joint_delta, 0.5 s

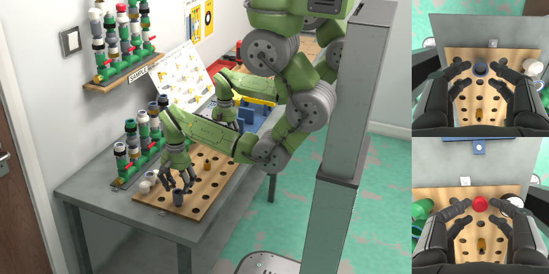R joints -3 -45 63 75 143 114 -35, 355 -185 54, 0 0 -100, -100 0 0, 32, tips 19 -24 147, 18 24 147, -18 24 146, -18 -24 146. L joints -1 -42 57 84 43 -123 -136, 354 191 78, 0 0 -100, 100 0 0, 32, tips 18 24 147, 18 -24 146, -18 -24 146, -18 24 146. Torso joints 780. Base. Camera -179 1073 904, 37 -76 -53, -90 -44 0

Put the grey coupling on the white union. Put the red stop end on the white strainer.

R501520470486518465517490t500505500i500495500m500496500r500505500 L497517470489478538481491t500495500i500504500m500505500r500495500 B500500500
